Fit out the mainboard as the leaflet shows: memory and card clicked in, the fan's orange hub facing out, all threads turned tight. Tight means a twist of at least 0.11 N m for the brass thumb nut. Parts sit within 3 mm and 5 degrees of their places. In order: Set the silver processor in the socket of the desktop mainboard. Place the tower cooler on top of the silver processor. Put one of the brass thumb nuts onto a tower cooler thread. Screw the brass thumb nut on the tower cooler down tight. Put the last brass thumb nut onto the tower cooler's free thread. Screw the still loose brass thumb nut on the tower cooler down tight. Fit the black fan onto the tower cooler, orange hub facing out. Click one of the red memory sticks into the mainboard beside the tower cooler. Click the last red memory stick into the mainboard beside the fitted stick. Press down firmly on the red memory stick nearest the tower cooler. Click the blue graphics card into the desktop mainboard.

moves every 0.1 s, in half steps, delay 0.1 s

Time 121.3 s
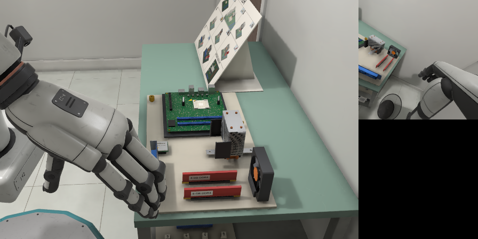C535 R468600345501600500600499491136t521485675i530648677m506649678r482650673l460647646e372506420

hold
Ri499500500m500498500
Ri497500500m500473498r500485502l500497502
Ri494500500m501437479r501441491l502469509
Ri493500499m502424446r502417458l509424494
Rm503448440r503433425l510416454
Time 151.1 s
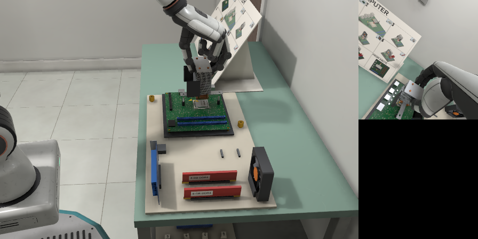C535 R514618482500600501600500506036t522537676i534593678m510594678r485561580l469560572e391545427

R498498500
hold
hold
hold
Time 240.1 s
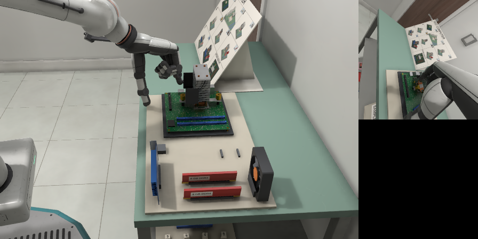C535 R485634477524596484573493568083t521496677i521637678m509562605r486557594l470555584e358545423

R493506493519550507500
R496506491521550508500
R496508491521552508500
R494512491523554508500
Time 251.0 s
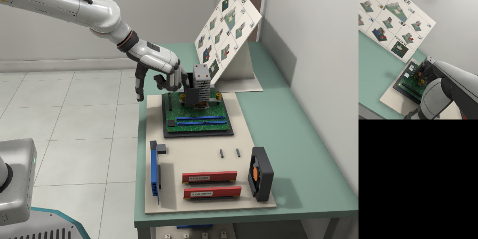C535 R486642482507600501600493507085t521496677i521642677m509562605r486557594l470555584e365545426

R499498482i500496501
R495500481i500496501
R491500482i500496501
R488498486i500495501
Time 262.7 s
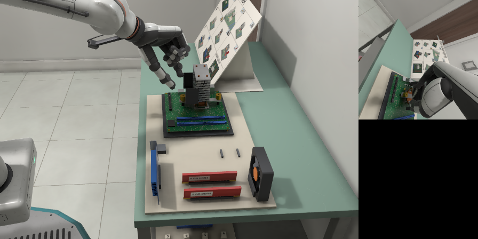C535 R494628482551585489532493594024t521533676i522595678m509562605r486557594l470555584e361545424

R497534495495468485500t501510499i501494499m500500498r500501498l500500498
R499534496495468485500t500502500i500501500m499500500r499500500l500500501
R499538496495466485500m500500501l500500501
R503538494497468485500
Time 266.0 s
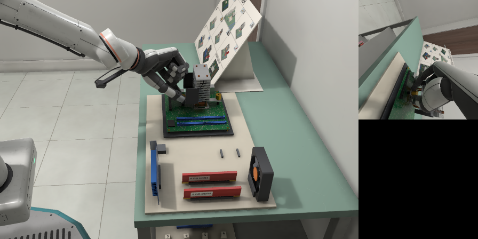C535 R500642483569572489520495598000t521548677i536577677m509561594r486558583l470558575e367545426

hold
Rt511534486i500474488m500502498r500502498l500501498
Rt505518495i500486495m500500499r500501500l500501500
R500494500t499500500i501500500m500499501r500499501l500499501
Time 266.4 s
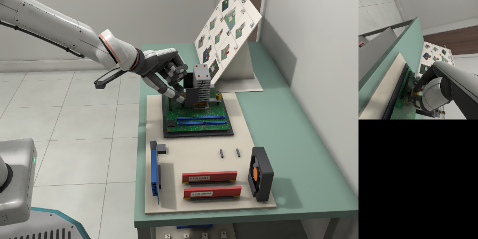C535 R499643483568572489520496598001t519549677i526579677m509563590r486560580l469559572e367545426

R498494500t499499500i501500500
R496496497t500499500i501501500
Rt500499499i501501499
Rt500498499i501502499
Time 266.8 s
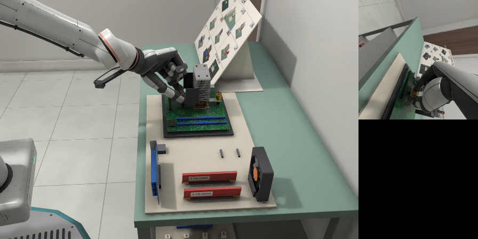C535 R499642483568572489520496598005t518546677i527582678m509562591r486558581l469558573e367545426

R498498500500498500500t501495500i498507500m500499506r500500504l501499504
R498498498500496500500t502497500i496508500m500500509r500499505l501499505
R501498496502484502500i496505501m500500509
R503496494501464506500t502501500i497501501m500501507r500499507l501497504
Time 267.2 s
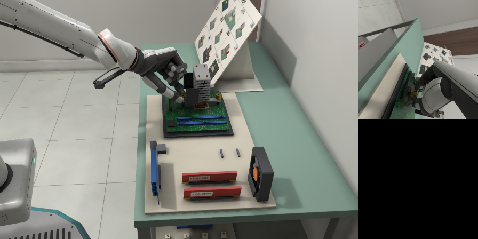C535 R499642483569572491517496598012t520542677i524589677m509561599r486557586l469557578e367545426

R504498489500450510500m500500503l501498504
R502500486500446514500m500500503r499501505l501499504
R502500488500452512500t500506500i500494500r499501503l500501504
R502500490500466510500i500493500
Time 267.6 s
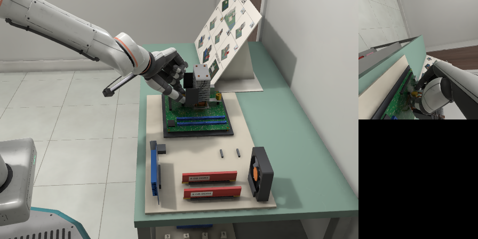C535 R499642482563576514482497598011t521543677i522589679m509561604r486557592l470555583e379547426

R501500494499482506500t500505500i500493500r500500501
Rt500499500i500493500
Rt500506498i501492497l501500500
Rt502519494i503482493m500501497r500500497l501501497
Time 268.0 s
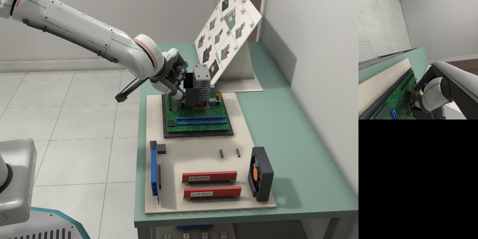C535 R499642482558578521470496595004t521546677i522582680m509561605r486557594l469555585e382548426

Rt503531489i505472487m500500495r500500496l501501496
Rt504533487i506469486r500500496
R498500502500510498500m500500495r500500496l501501496
R497500504501524496500t505532488m500500496r500500496
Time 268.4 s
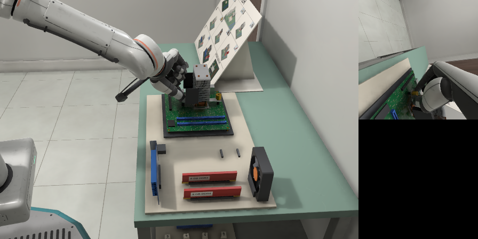C535 R499642482558578521471496596001t520549676i523580678m509562600r486557590l470556581e381547426

R497500506501538492500m500500496r500501496l501501497
R499500508500548488500m500500496r500501496l500501497
R499500508500550488500i505472488m500500496r500501496l500501497
R501500508500546488500m500500496r500501496l500501497
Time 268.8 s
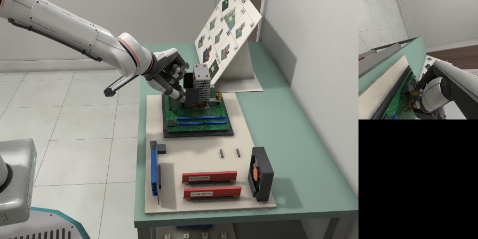C535 R499642483566575502501496600001t520548676i523579677m509562595r486558584l470558576e370545426

R501500504497532491500t506533487m500500496r500501497l500501497
Rm500501497r499501497
R498502500498502498500
Rt507534487m500502499r499502499
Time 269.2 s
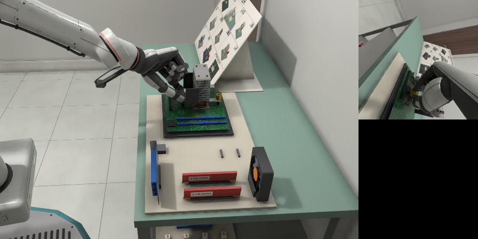C535 R500642483568572489520496598001t520548676i528579678m509563590r486559580l469559573e367545426

hold
hold
Rt504518495i499485494
R496502499t499500500i500499500m500499500r500499500
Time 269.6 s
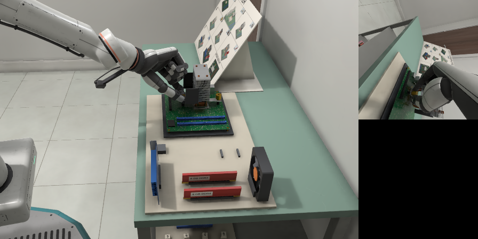C535 R500642483569572489520496598002t521548677i528579678m509564589r485561580l469559573e367545426

R494502499t500499500i501501500
Rt500499500i501501500
Rt501499499i500501499
R498498498t501498500i500502500
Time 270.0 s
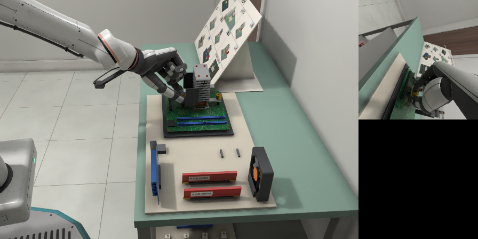C535 R499642483569572489520496598006t520546677i529581678m509563589r486559580l469559573e367545426

R498498498500498500500t501495500i497507500m500499506r500498503l501498503
R500496498502492502500t501497500i496507500m500498510r500498509l501496505
R503496494501474506500t501499500i495505500m500498510l501498507
R504496491501456508500m499500508r500500504l500499504
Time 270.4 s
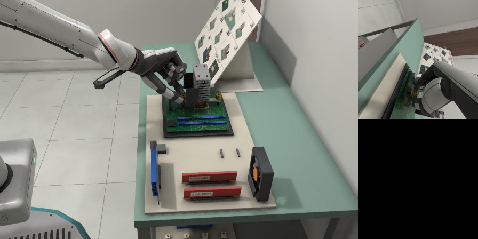C535 R499642483568573493515496599012t521542677i525588678m509562597r486557586l469556577e368545426

R502500488500446512500t500501500m499500503r500500503l501500502
R502500488500448512500t500504500i499498500m500501505r500500505l501499505
R502500488500460510500t500506500i499496500
R501500492501474508500i499495500r500500503
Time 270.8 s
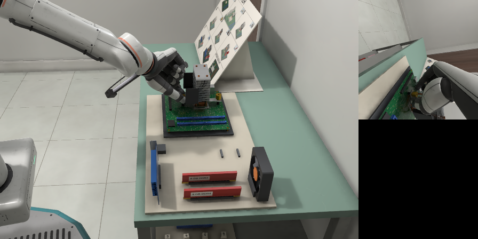C535 R499642482562577516479497598009t521545677i523588678m509562604r486557592l470555583e380547426

R501500496499486506500t500500499i500495500
R500498500t500499500i500495500
Ri501495500
R500498500500502500500t501506499i501494498m500500499r500500499
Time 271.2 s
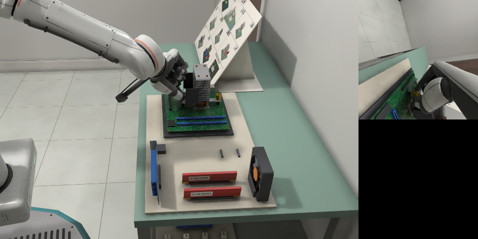C535 R499642482558579521470496595006t521545677i522583679m509562606r486557594l470555584e383548426

Rt502520494i503484493m500500496r500500496l500501497
R500500498500504498500t503530489i505474488m500499495l501501496
R498498502501516496500t503532488i505471487m500500495r500500496
R497498506501532492500m500500495r500500496l501501496
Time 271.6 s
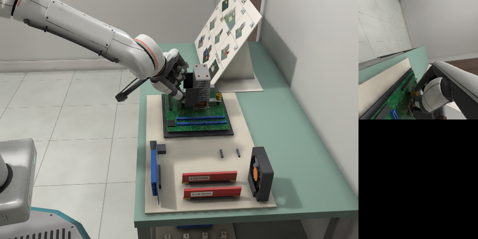C535 R499642482559578520473496596002t522549676i525581678m509562601r486557590l470556581e381547426

R497500508502544490500m500500496r500500496
R499502508500550488500t504532488i495476489m500500496r500501496l501501497
R501502508498546487500t505532487m500500496r500501496l500501497
R503500507496540489500t507533487i495478490m500500496r500501496l500501497
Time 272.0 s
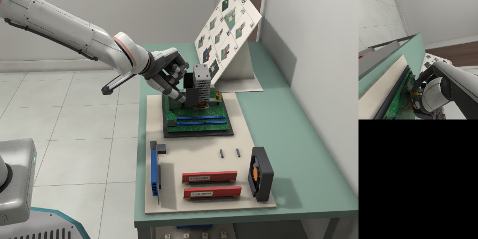C535 R499642483566575500506495600000t519548676i531576676m509562596r486558585l470557577e369545426

R504498503497524493500t509533487i498478490m500500496r500501496l500501497
Rt509532488m500501496l500501497
Ri504477490r499502498l500501498
Rm500502498r499502498l500501499
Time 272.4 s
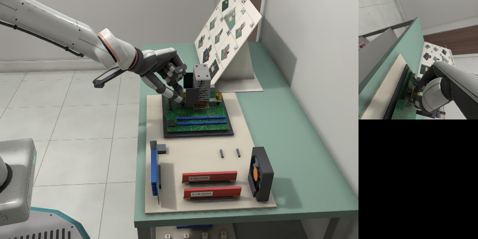C535 R498643483568573489520496598000t522549676i525578677m509563590r486559581l469559573e367545426

Rt505524492i502482493m500501499
R507494495t501508498i502494498m500500501r500499500
R503494496t499500500i501500500m500499501r501499501l500499501
Rt499499500i501501500
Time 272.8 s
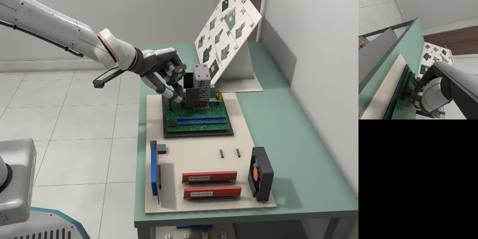C535 R498643483568573489520496598002t522548676i524580677m509563590r486559580l469559573e367545426

R503496496500500498500t500498500i501501500
Rt500498500i500501500
Rt500498499i500501499
R503496496500494500500t500495500i498507500m500498504r500498504l501500502
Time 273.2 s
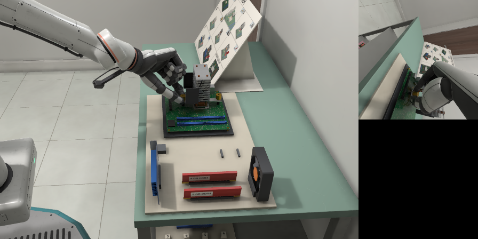C535 R498643483568572489520496598006t522546676i525582677m509563590r487559581l469558573e367545426

R503496496500486502500t500498500m500497505r500497504l500500504
R499496496501478504500t500494501i497511501m499499510r499499508l500499505
R497494493501472506500t500497501i498506501r499500506l500499505
R493494493501472506500t500494500i499507500m500500505r500500503l502497505
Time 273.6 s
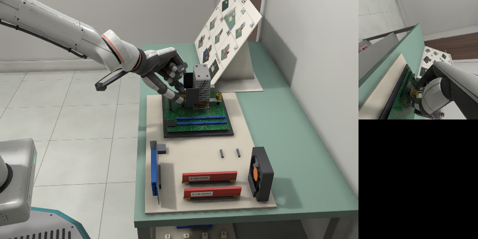C535 R498642482568574499506497600016t522540677i522593678m509561600r486557589l469557579e369545426

R493494493501478506500m500500503r500500503l502498504
R495496495501488504500m500500503r500500503l501499504
Rm500501503r500500503
R498498500r500500502
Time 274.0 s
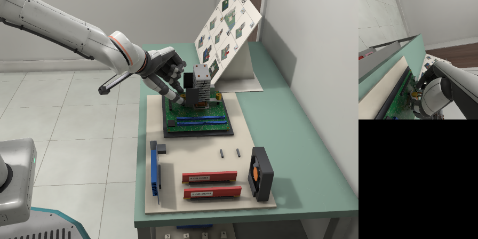C535 R497641482566575506495496600021t522536676i522597678m509561604r486557592l470555584e371545426

Rm500501502
hold
hold
hold
R504500499500490502500t500504500i500497500
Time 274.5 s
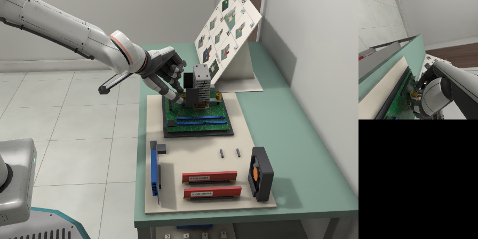C535 R497641482565575506495496600022t522536676i522597678m509562605r486557593l470555584e370545426

R509502497499478504500
R511504494499476506500i500496500
R509504494501478506500t499503500i499496500
R507502495501478504500i499496500
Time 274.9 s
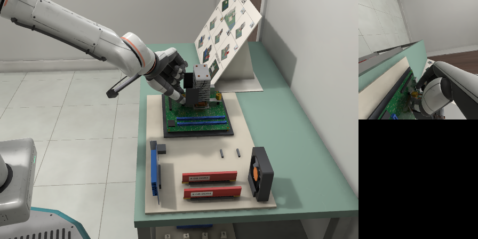C535 R499642482561578516479496598016t521541676i522593678m509562605r486557593l470555584e378547426

R503500496499480504500t500503500i500496500
R500498498t500503500i500496500
Ri501495500
R500498498500500500500t499502500i500495500
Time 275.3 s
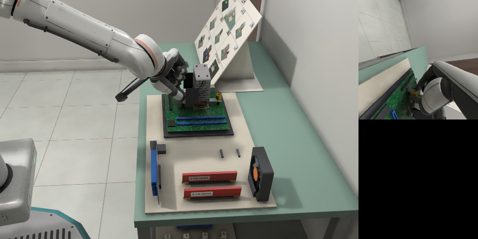C535 R499642482558579521471496596009t522545676i522588678m509562605r486557593l470555584e383548426

Rt500503500i501495500
Ri500495500
Rt500503500i500495500
Rt500498500i500495500
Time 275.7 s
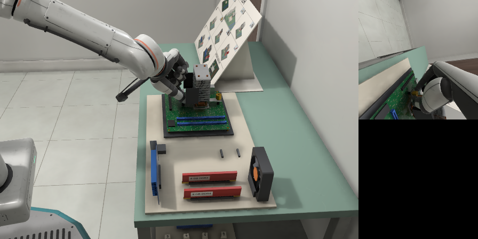C535 R499642482558579521471496596004t521547676i522583678m509562606r486557593l470555584e383548426

Rt500505499i501494498m500500499
Rt502517495i503483493m500500496r500501497l500501497
Rt503529490i505473488m500499495r500500496l501500496
R498498500500504500500t503531488i505471487m500500495r500500496l501501496
R498498502501516496500m500500495r500500496l501501496
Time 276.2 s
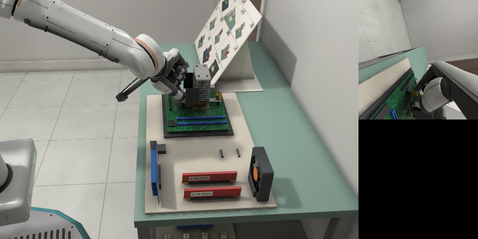C535 R499642482558579521471496596001t522549676i523580678m509562601r486557590l470556581e382548426

R497500506501532492500t503530489i503470487m500500496r500500496
R495500507502544490500m500500496r499501496l500501497
R497500508500550488500t505531488i499472487m500500496r499501496l500501497
R503496509498548487500i505473488m500500496r500501496l500501497
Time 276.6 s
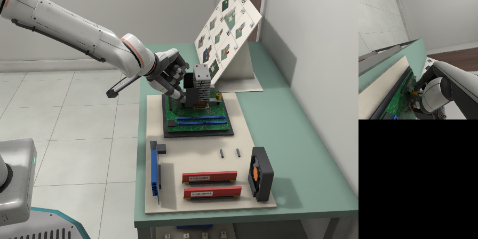C535 R499643483565576506496496600001t519548676i523579677m509562596r486558585l470558577e372546426

R503496507498542489500t507531488m500500496r500501496l500501497
R502496502499524494500
Rt507531488m500501497r499502498l500501498
hold
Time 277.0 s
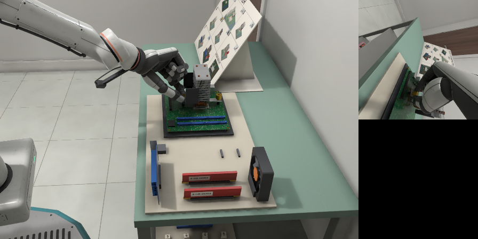C535 R499642483568573489520496598001t520548676i523579677m509562591r486559581l469559573e368545426

R502496498500500498500
Rt507532488m500501499r500502499
hold
Rt506524492i503479492r500501499
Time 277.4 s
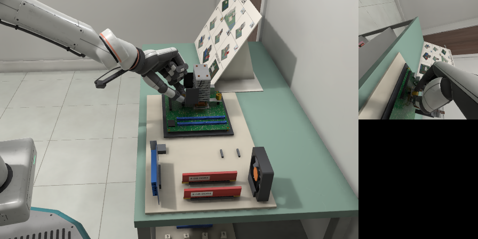C535 R499642483568572489520496598002t520548676i524579677m509564589r486561580l469560572e368545426

R500496498t502508498i501493498r500499500
R498496498t500499500i500501500m500499501
Rt500499500
R498498500t500498500i500501500
R496498499t500498500i500501500
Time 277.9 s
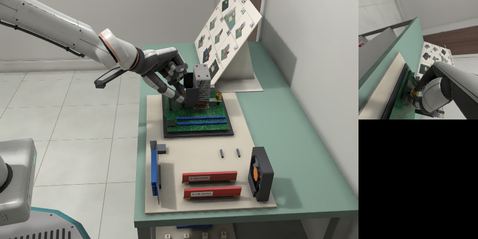C535 R499642483568572489520496598005t520546676i523582678m509563590r486560580l469559572e367545426

Rt500496500i499506500m500500502r500499502l500499502
R498498498500498500500t501497500i498508499m500501505r500496504
R501498496500492502500t501500500i498505500m500499505r500498508l501497507
R503498494501474504500t501500500i499504500m500496507r500499506l501499504
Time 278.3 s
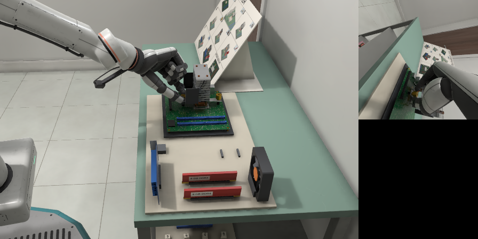C535 R499642483569572490519496598012t520542676i522588677m509563594r486557583l469558574e367545426

R503496492503456509500m499498507r500500504l502497505
R502500488500446512500m499499505r500500503l501498504
R502500488500446514500t501503500i500498500m499502506r500500506l501499506
R502500490500460512500t501504500i500496500
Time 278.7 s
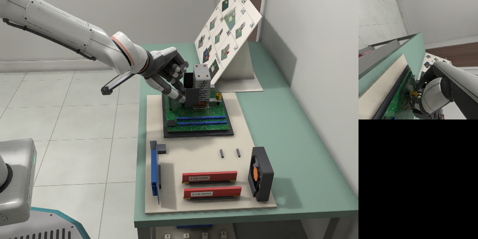C535 R499642482564576512486497599012t521543676i522591678m509560601r486557590l470555581e377546426

R501500492499476508500t500504500
R501500496499488504500t500504500i500496500
Rt500498500i500496500
Ri500496500
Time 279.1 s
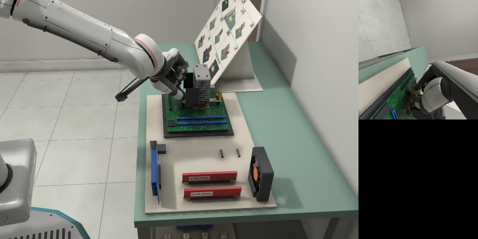C535 R499642482558578521470496595006t521547677i522586678m509562605r486557594l470555585e383548426

R498498502i501496500
Ri501496500
Ri500495500
Rt500501500i500499500
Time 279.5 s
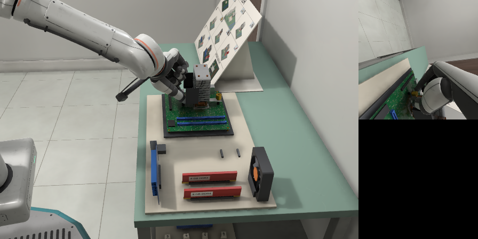C535 R499642482558579521471496595007t521544676i523582678m508562605r486557594l470555585e383548426

Rt501513497i502489496m500500498r500500498l500501498
Rt502524493i504478491m501500495r500500496l500500496
Rt503531489i505470487r500500496l501500496
R498498498500504500500i505471487m500500495r500500496l501501496
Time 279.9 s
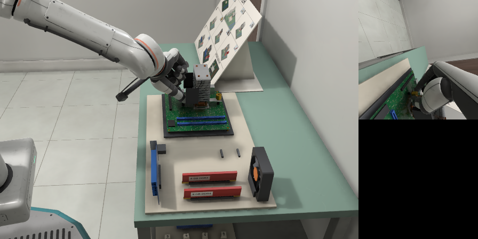C535 R499642482558579521471496595003t522547676i524580678m509562602r486557591l470556582e383548426

R498498502501516496500t503530489i505470486m500500496r500500496l501501496
R497498504501532492500m500500496r500500496
R497498508502544490500t503530489m500500496r500501496l500501497
R499500508500550488500m500500496r500501496l500501497
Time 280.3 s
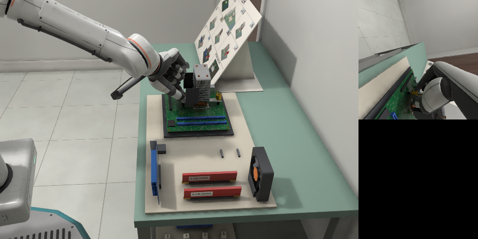C535 R499642482563577512487496599002t521547676i523579677m509562597r486557586l470557577e375546426

R499500506500548488500i505472488m500500496r499501496l500501497
R499498504498540489500t505531488m500500496r499501497l500501497
R500498500497524493500
Rt506532488m500501497r500502498l500501498
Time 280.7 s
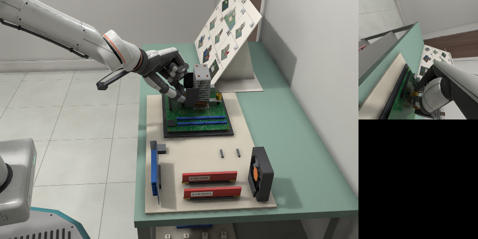C535 R500642483568573490519496598002t519547676i523578677m509563591r486558581l469558573e368545426

hold
hold
R499496496t503516495i502486495
Rt500501500i500499500m500499501r500499501l500500501
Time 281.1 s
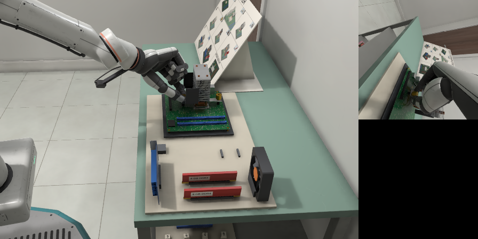C535 R500642483568572489520496598003t519547676i523578677m509564589r486560580l469559572e367545426

R496498497t500499500i500501500
R496498497t500498500i500501500
Ri500501499
Rt500498499i499501499
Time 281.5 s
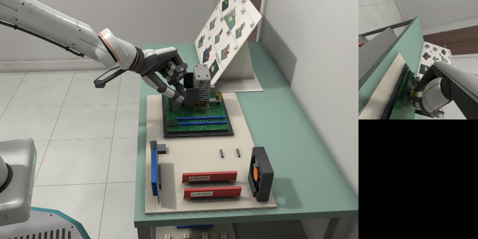C535 R499642483568572489520496598006t519545676i523581678m509563590r486559581l469559573e367545426

R499498496500496500500t501497500i499507500m500498504r500499503l501498503
R499498496502490502500t501499500i499507500m500497505r500497504l501498505
R503496494501474504500t502499501i499508501m499500509r500499508l500499505
R503498492501456508500i499503501m499501507l500499505
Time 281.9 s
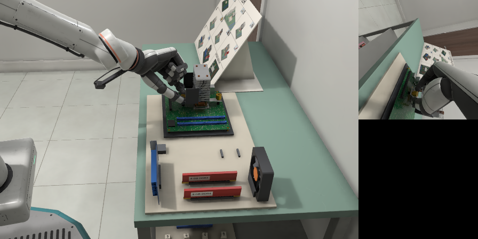C535 R499642483568573493514496599010t520543676i522588677m509560595r486557585l469557577e368545426

R502500488500448512500m500499505r500500503l500500504
R502500488500448514500t500504500i500497500m500501506r500500505l501499506
R502500490500460512500t501506500i501493500m500501505l501499504
R501500492501474508500t500506500
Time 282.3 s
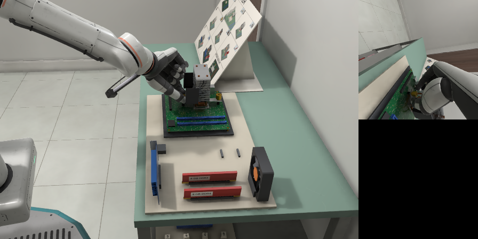C535 R499642482561577517478496598010t521544677i522589678m509561604r486557592l469556584e380547426

R500500498499488504500t500502500i501493500
Rt500499500i501494500
Rt501506498i501494498
Rt502520494i502484494m500500496r500501497l501500497
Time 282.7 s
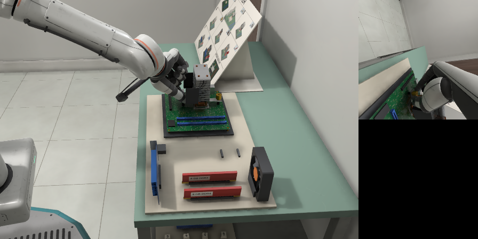C535 R499642482558579521470496595005t521545677i523582679m509562605r486557593l470556585e383548426

Rt503531489i504474489m500499495r500500496
Rt504534487i505471487m500500495r500500496l501501496
Ri505470487m500500495r499500496l501501496
Rm500500496r499500496
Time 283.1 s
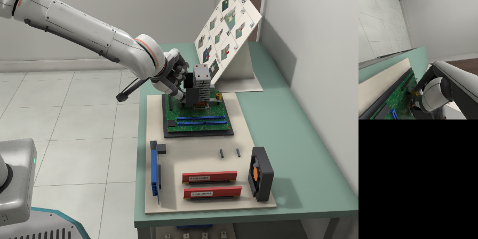C535 R499642482558579521471496595000t521549676i531579678m509562600r486557589l470556581e383548426

Rt504534487i495473487m500500496r500501496l500501497
Rt505535487m500500496r500501496l500501497
R498498500498502498500t507535487m500500496r500501496l500501497
R502494502501516494500t510534487i502474488m500500496r500501496l500501497
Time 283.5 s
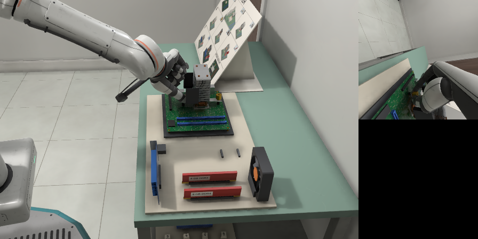C535 R499643482558579521471496596001t518548677i525579677m509562594r486558584l470558576e382548426

R503494507501532492500
R503496509500546490500t510535486m500501497r499502498l500501498
R500498510500550488500
R501498508500550488500t509535486i497474488m500502498r499502498
